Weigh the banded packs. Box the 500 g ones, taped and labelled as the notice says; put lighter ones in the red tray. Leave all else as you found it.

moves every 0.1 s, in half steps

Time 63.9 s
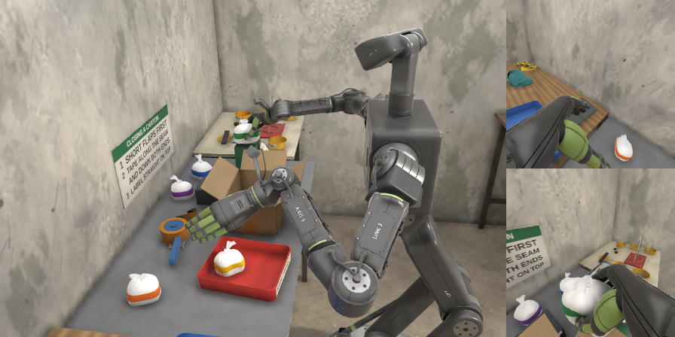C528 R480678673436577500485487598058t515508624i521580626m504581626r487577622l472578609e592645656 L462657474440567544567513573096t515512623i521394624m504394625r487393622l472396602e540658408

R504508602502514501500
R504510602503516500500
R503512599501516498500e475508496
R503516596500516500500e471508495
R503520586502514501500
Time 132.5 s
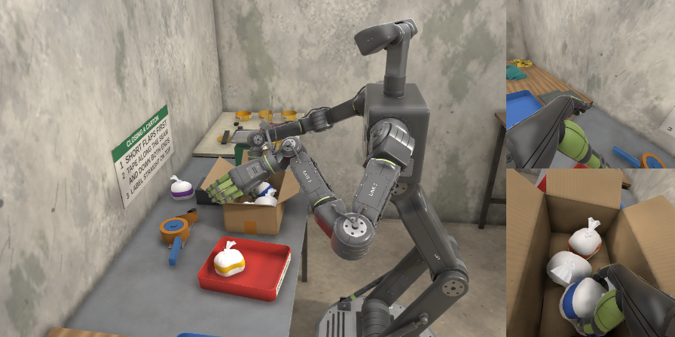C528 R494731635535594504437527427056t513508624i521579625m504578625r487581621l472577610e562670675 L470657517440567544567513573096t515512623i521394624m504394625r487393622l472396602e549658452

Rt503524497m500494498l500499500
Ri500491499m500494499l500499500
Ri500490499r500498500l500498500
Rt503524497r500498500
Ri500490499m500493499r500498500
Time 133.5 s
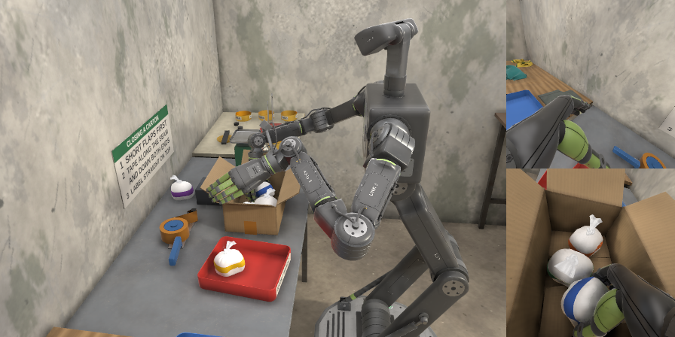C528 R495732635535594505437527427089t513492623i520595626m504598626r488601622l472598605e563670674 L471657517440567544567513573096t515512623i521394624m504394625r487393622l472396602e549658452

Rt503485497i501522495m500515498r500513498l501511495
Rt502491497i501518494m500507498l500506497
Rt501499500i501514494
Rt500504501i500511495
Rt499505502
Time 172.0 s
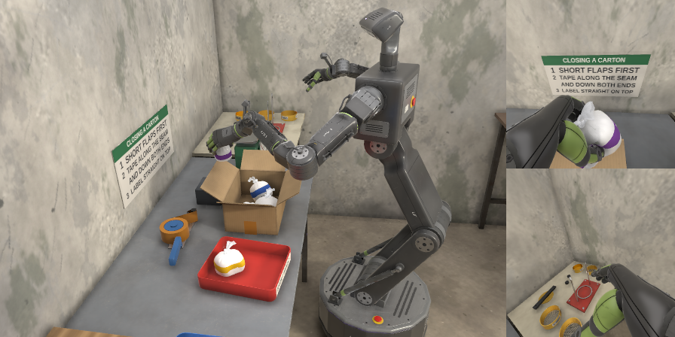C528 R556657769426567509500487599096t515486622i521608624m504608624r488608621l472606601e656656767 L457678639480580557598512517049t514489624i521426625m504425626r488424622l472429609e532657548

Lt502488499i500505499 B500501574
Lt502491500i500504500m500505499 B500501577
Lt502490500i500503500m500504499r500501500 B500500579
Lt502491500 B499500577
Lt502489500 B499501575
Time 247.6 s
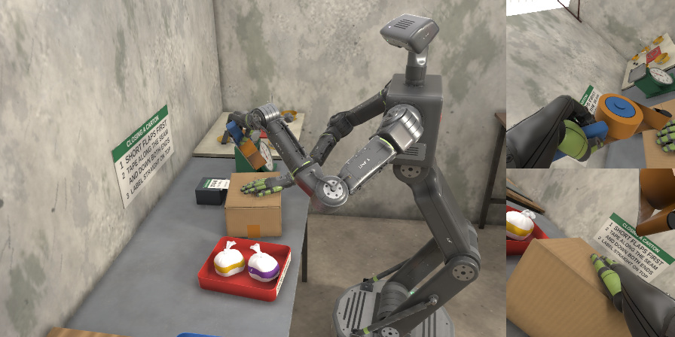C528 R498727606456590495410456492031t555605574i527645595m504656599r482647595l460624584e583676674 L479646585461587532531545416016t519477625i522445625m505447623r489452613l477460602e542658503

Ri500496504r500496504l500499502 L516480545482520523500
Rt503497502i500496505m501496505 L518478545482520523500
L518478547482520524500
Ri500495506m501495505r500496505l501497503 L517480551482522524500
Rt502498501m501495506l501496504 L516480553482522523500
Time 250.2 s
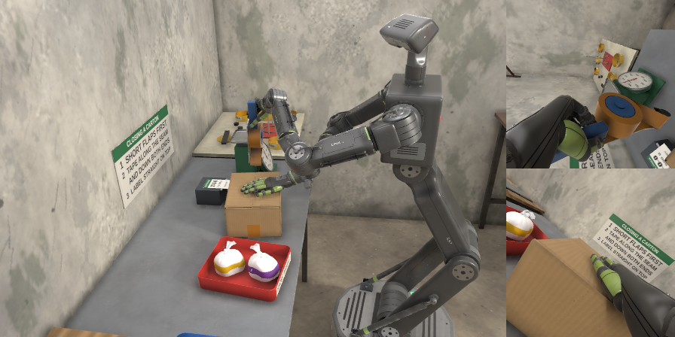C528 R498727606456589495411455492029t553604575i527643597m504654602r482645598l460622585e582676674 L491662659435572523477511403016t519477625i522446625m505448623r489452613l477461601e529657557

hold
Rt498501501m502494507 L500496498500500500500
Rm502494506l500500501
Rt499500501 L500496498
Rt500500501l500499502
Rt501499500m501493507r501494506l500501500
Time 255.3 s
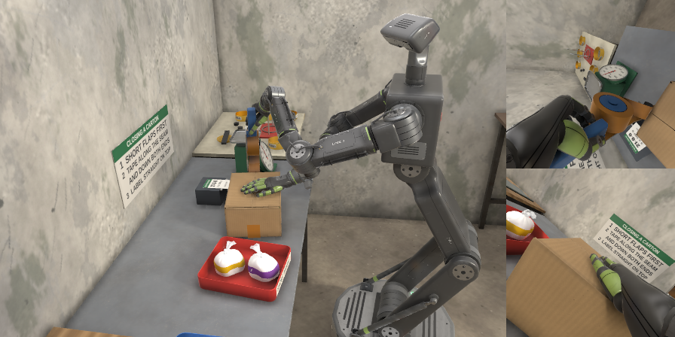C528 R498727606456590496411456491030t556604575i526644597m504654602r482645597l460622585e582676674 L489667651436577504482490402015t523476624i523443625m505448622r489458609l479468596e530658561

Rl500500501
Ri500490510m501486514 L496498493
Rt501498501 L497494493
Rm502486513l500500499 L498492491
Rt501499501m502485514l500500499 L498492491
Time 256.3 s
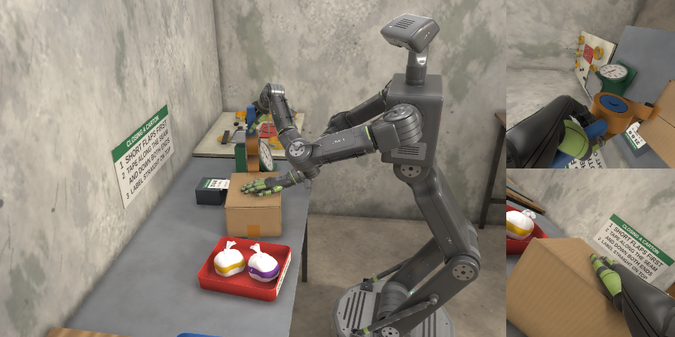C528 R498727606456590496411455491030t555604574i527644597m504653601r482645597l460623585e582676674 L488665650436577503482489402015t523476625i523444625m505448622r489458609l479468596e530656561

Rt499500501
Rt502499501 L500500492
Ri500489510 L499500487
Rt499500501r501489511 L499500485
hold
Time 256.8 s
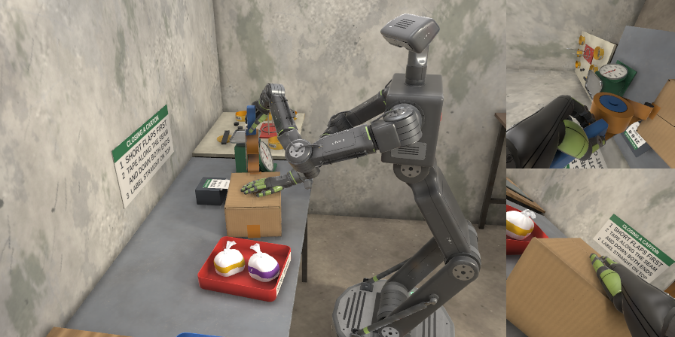C528 R498727606456590496411455491030t556604574i527643597m504653601r482645597l460623585e582676674 L488664649436577503482489402015t523476625i523443625m505448622r489458609l479468596e530656560

Ri500489511 L498502491
Rt498499501m501485515
hold
Ri500489511r501490510
Rt500500501m501485514 L496506489497500497500
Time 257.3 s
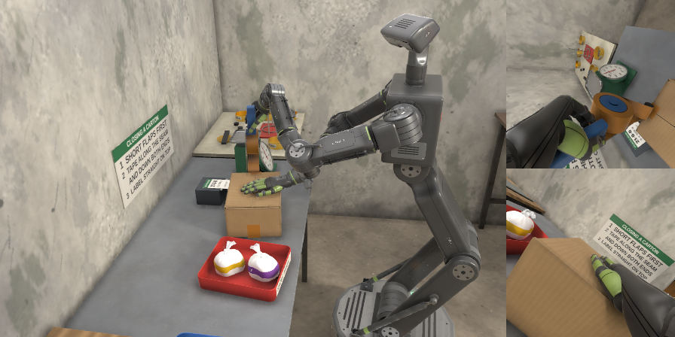C528 R498727607456589496411455491030t553604574i527643597m504654602r482645598l460623585e582676674 L488664649436577503482489402015t523476625i523443625m505448622r489458609l479468596e529656560

R509540504t499500501m501486513 L493508476497504495500
R509538504t498501501 L494510464499504496500
Rt496501501 L496512456501502496500
Rm501485514 L496514456501500496500
L498514458501500496500
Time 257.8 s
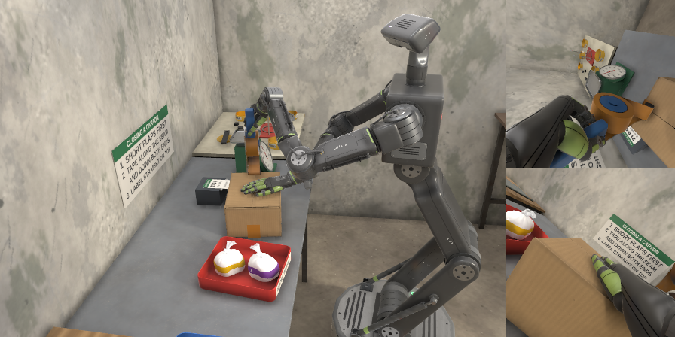C528 R498727606456590496411456491029t552605575i526643597m504654602r482645598l460623585e582676674 L488664640438578508480494402015t523476625i522444625m505449622r489458609l479468596e529659552

Rt498500501 L497514460502500499500
L497516460502500499500
Rt500499500 L498516458502500499500
Rr502490510 L500516459502500499500
Rm502485514 L500516459502500499500
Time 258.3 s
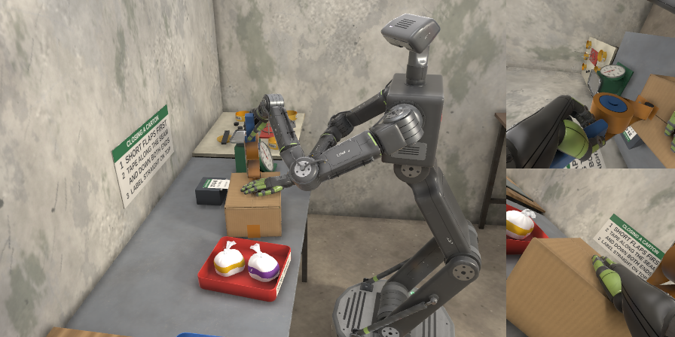C528 R498727607456590496411456491029t551605574i527643597m504654602r482645598l460623585e582676674 L488664630438577514479501402015t523476625i522444625m505449622r489458609l479469596e531663541

L497516460503500497500
Rt502500501 L497516460502500499500
Rt504499500 L498516465502500499500
R515532506503502480500t501500500 L499516469500500498500
R525518508501500478500t497501500e491482510 L498516475
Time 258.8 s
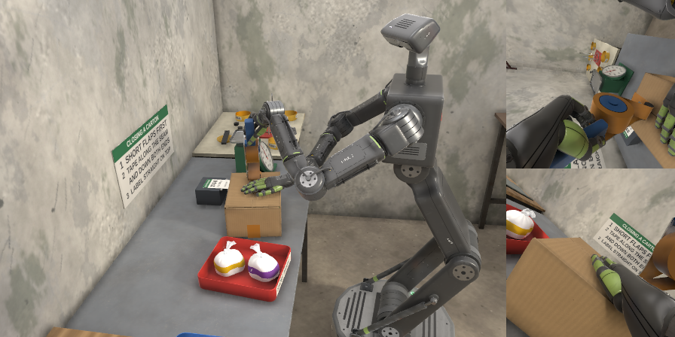C528 R499727607457590497410457491029t553604574i527643597m505654602r483645598l460623585e582676674 L487665622439577519479507402015t523476625i522444625m505448622r489458609l479469596e534666532

R536506513502500476500t498500500m501484513r501491509 L497514477496500499500
R552498516503500478500t502500500r500491509 L501514480
R562498517503502480500t504499500i499491508m499486512 L503514480496500499500
R566504516500502482500t504499500i499492507m499489510 L503514480
R566506516500502484500m498491508r499494505e513496530 L501514478
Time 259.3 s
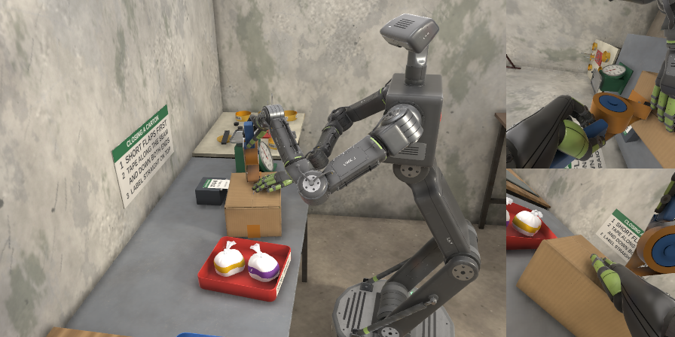C528 R512723610466594497407465491024t555604574i527638602m506648607r483640603l460623585e584673682 L487665616439576521479509403015t523476624i522444625m505448622r489458609l479469596e536667526

R566508518502502484500i499495504r499495504e513494530 L501514478494500499500
R562514517502500484500i499496504m499492507r499496503 L501514480497500497500
R554526515i499497503m499494506r500498502 L501514480
R544536515501502488500i500498502m499494506r500500501 L501514480
R532542512i500497503m499493507r500499501 L501514480494500499500
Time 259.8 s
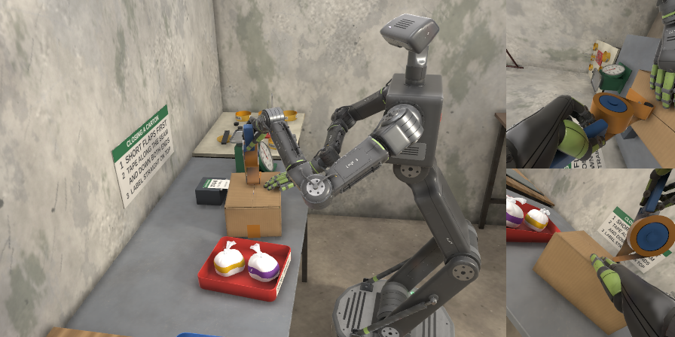C528 R523724612468595498406468490028t555604574i527642599m505653603r483643599l460623585e589674688 L486665612439576522479511403015t523476625i522444625m505448622r489458609l479469596e537668521

R524540510i500497504r499498502 L500516473496500499500
R519536509i499495506 L499516463499500498500
Rm498487514r499495505 L499516452499500498500
R515528508i499491510r499494507 L500516449499500498500
Ri499489511m498485515r499493507 L500516449499500498500
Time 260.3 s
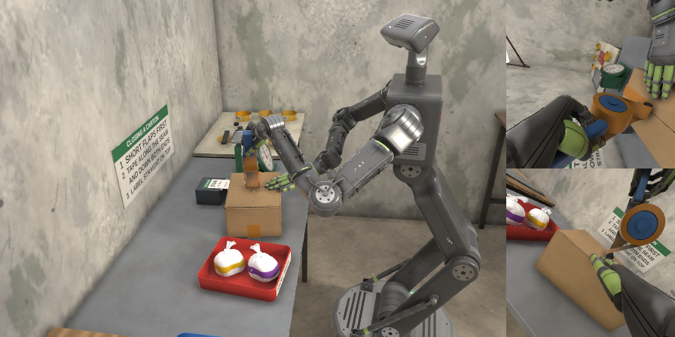C528 R524725612467594498406467490032t555604574i527646594m505657598r482647595l460623585e590675688 L486666600439575525479516403015t523476624i522444625m505448622r489459608l479469596e542668512

Ri499489511r499493508 L500516449498500500500
Ri499489511m498485515r500493508 L500516449498500500500
Ri500492507m499484515r500493507 L499516451499500498500
Ri499488510m499484515r500493507 L499518451499500498500
Ri500492506m499483516 L498518448499500498500
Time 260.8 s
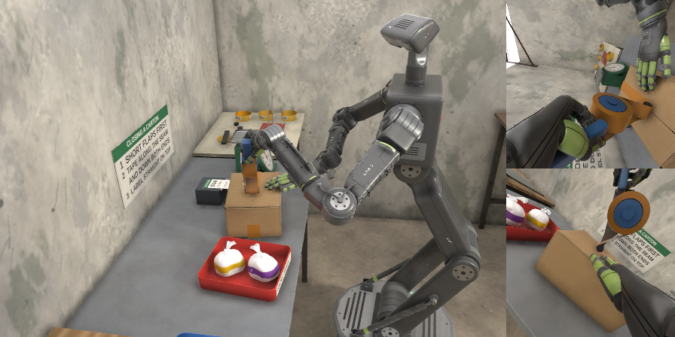C528 R524725613467594497406467490031t555604574i527644595m505655599r482646596l460623585e590675688 L485667587439573530480522405015t523476624i522443625m505448622r489459608l479469595e549668500

L498516448499502498500
Ri500495505r500493508 L500516449
Ri500496504 L500516449496500499500
Ri500492509m498482517r500492509 L500518449498500500500
Rm498481518r499491510 L500518449499500498500
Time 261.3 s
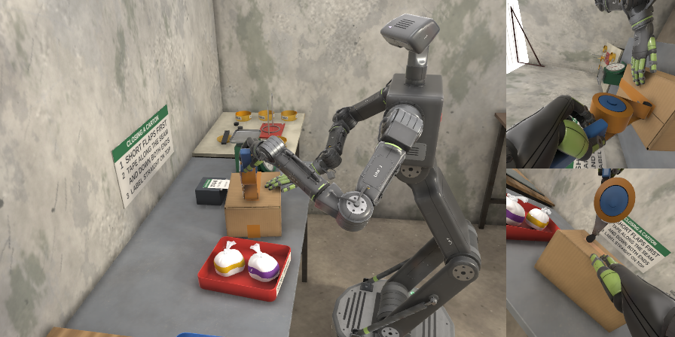C528 R524725613467594498406467490031t555604574i527645594m505656599r482647595l460623585e590675688 L484669573439572534479527406015t523476624i522443625m505448622r489459608l479469595e558666491

Ri500491510 L500516449497500497500
Ri500491510m498480519r499490510 L499516451496500499500
Ri500491510m498480519r500491509 L499518451496502499500
Ri500491510m498479519r500491509 L497518450497502497500
Ri500492509m498479519r500490510 L498516448497500497500
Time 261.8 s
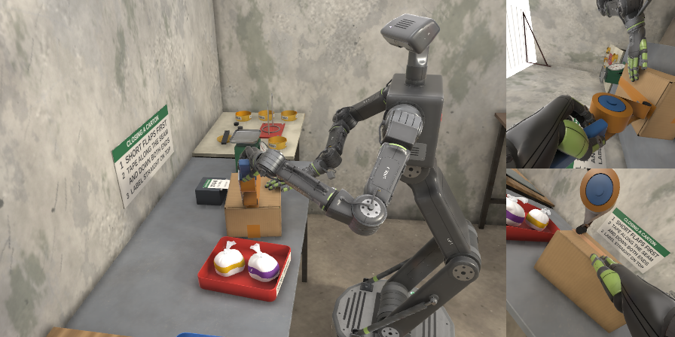C528 R524725613466594498406466490030t555604574i527644596m504655600r482645597l460623585e590675688 L483670559440570538479532408015t523476624i522443625m505448622r489459608l479469595e565666486

Ri500491510 L499518451500500498500
Rm498478519 L499522452505500497500
L499524452511502498500
Ri500490510m499478519 L499508452518500500500r502506495l504503496
Ri500491509 L501512453523500499500r502507493l504505494
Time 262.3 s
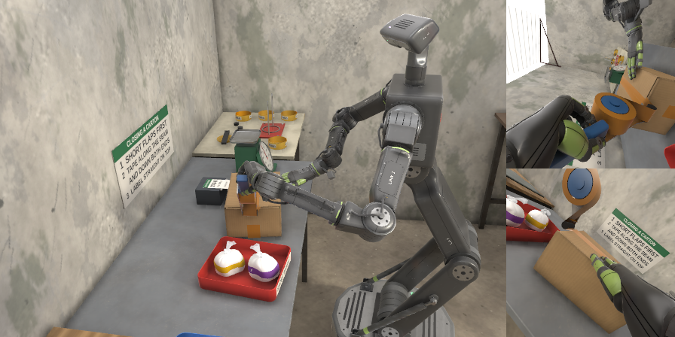C528 R524725612466594497407466490030t555604574i527643597m504654601r482645598l460623585e591675689 L482675546441566547480544412016t522478625i523445625m505449622r489459608l479469595e571672485

L501516453525500500500r503508493l503506493
Rm499478519 L502522455527500498500r503508492
L501528459527500498500l504506493
L501530461529500499500
L501532461529500499500e501524521
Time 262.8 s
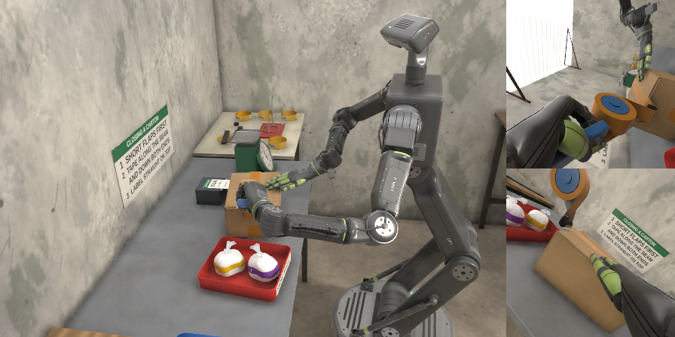C528 R524725612466594497407466490030t555604574i526643597m504654601r482644598l460623585e591675689 L482683535441552562480565426016t522478625i523446625m505450621r489459608l478471594e575681491

L501534463529500499500
Rr500492508 L502536467527500498500
L502538474525500498500
Rm499477519 L501536480523500499500
Ri501491508 L501526486516500500500
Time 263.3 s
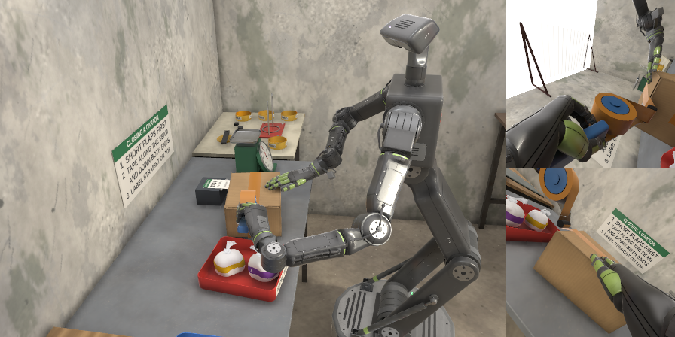C528 R524725612466594497407466490030t555604574i527643597m504654601r482644598l460623585e591675689 L482693527442538572481580443016t522479625i523446625m505450621r489459608l478471594e572686498

L503510495510500500500
L502500500
Ri500491509 L501496502
Ri500490509r500493508 L503496503500500498500
hold
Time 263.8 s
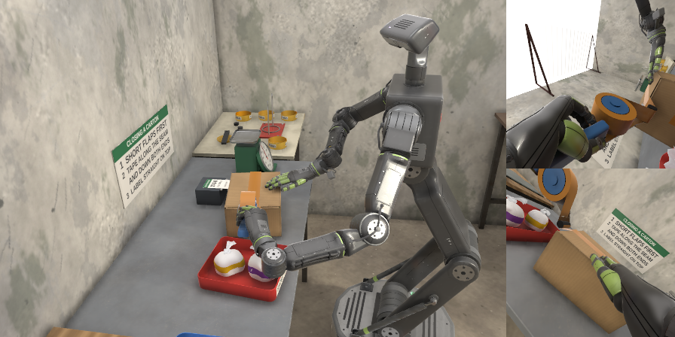C528 R523725613466594498407466490029t555604574i527643597m505654602r482645598l460623585e591675689 L482694527442537573481581444016t522479625i523446624m505450621r489459608l478471594e572687499

Ri500491509
Ri500490510r500491508
Rm498477519r501491509
Ri500491509r500492508 L503494505
Rr500493506
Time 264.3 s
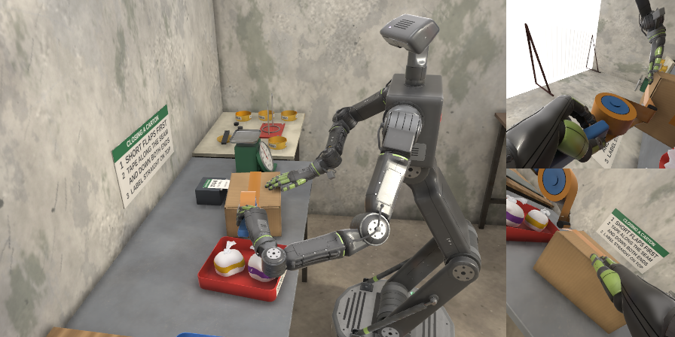C528 R523725613465594498407465490029t555604574i527643597m504653602r482644598l460623585e591675689 L482694527442537573481581444016t522479625i523446625m505450621r489459608l478471594e572687499

Rr500494506
Ri500492509
hold
hold
Ri500493508 L503504507506500499500
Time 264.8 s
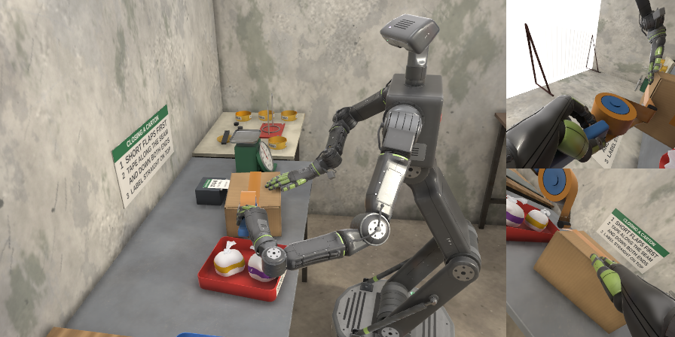C528 R524725613466594497407465490029t555604574i527643597m504654602r482645598l460623585e591675689 L482694527442537573481581444016t522479625i523446624m505450621r489459608l478471594e572687499

Rm498477520 L504514511509500496500
Ri500492508r500494506 L505520515510498494500
L505518515509498496500
Rm499477519 L504514519507500497500
Ri500493507m498478519 L503508523
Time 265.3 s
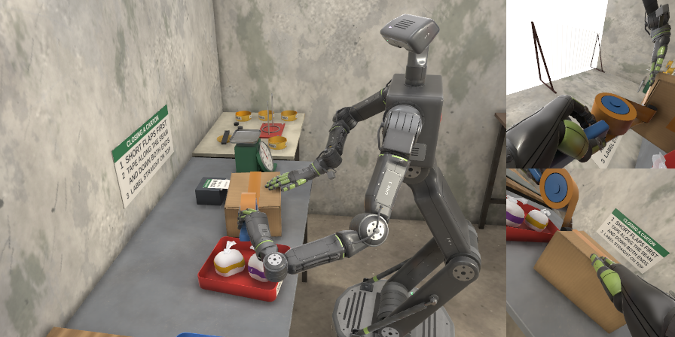C528 R524725613466594497407465490030t555604574i527643597m504654602r482645598l460623585e591675689 L483699532443534575485585450016t522479625i523446624m505450621r489459608l478471594e572690503

L504502528504500499500
Rm498477519 L506500528506500499500
Ri500492507 L505498524
Rm499477519r501494506 Lt493458486i497516492m500501499l505505494
Rm500477519 Ll506505493
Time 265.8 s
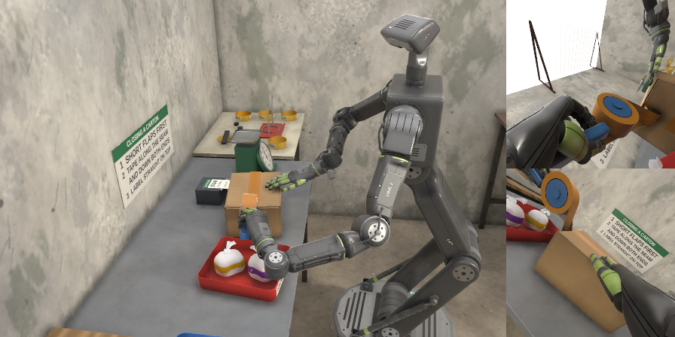C528 R524725612466594498407465490029t555604574i526643597m503654602r482644598l460623585e591675689 L483700534442534574485585449016t520481624i522449624m505451621r489459607l477473592e574691504

Ri501491508 Lt494458486
Ri501492508m500476519 L503496513i498515492
Ri501493507 L503496513509502498500t495457486
Rr501495506
hold
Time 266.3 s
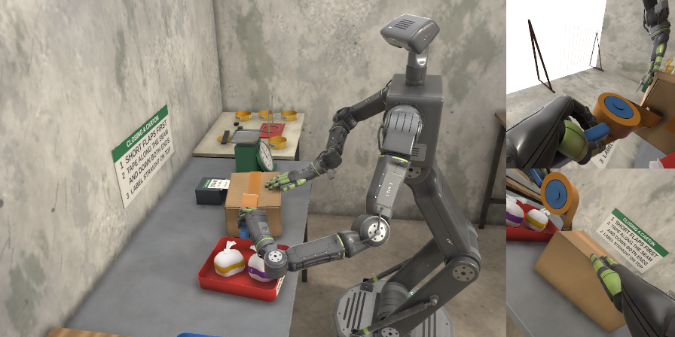C528 R524725613466594498407466490029t555604574i527643597m505654601r483645598l460623585e591675689 L482700535442535574485584449017t519483624i524450623m505451620r489460607l476473592e574692504

Ri500493508
Rm499476520r500495505
L505500514
Ri500492508 L505502514
L505504514
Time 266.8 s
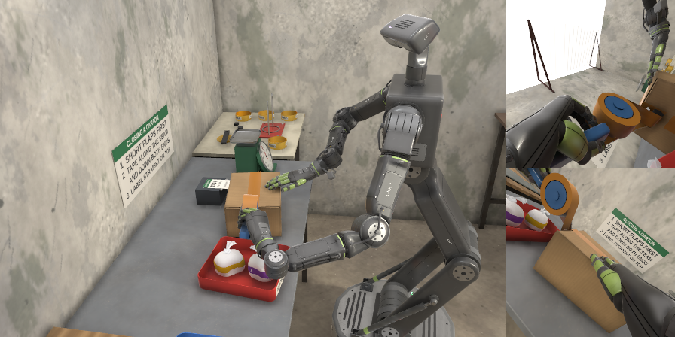C528 R524725612466594498407466490030t555604574i527644597m504654601r482645597l460623585e591675689 L483700535442535573485584448017t519483624i524450623m505452620r489460607l476473592e574692504

L504506511
L504508511
Ri500492509m499475521 L504508511
L504508511
L504506511
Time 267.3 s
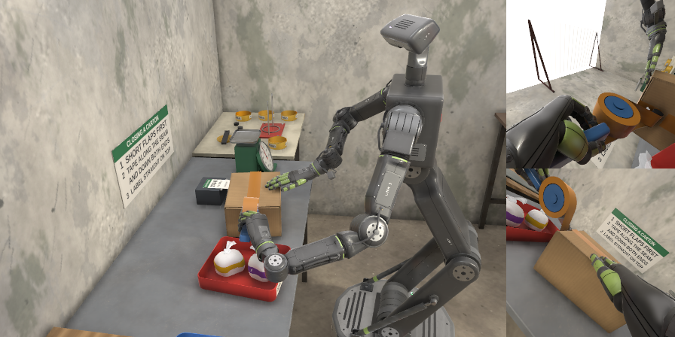C528 R524725613466594498407466490030t555604574i527644597m504654601r482645597l460623585e591675689 L483703535442535574485585449017t519482624i524450623m505452620r489460607l476473592e573692505

Ri500493508 L504506511
Ri500493507 L504508511
Ri500492508m499474521 L504508511
L504508511
Ri500493507
